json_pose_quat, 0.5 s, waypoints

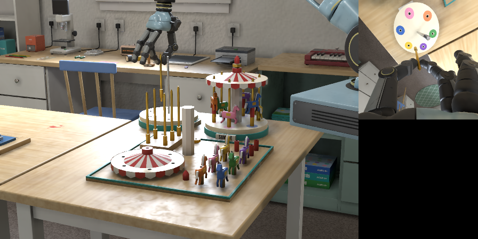R 939 -23 237, 1 10 -99, 17 98 10, 2, tips 0 -13 175, 30 96 176, 0 12 178, -30 96 176. Base. Camera -646 1410 575, 70 -67 -26, -70 -72 -1
{"arm": {"position": [0.939, -0.023, 0.237], "rotation": [0.002, -0.087, -0.995, -0.051], "gripper": 0.002, "thumb": [0.000, -0.013, 0.175], "index": [0.030, 0.096, 0.176], "middle": [0.000, 0.012, 0.178], "ring": [-0.030, 0.096, 0.176]}, "base": [0.000, 0.000, 0.000]}

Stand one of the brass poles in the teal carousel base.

{"arm": {"position": [0.934, -0.054, 0.223], "rotation": [-0.002, -0.088, -0.995, -0.049], "gripper": 0.000, "thumb": [0.000, -0.002, 0.171], "index": [0.030, 0.095, 0.176], "middle": [0.000, -0.006, 0.170], "ring": [-0.030, 0.095, 0.176]}, "base": [0.000, 0.000, -0.001]}
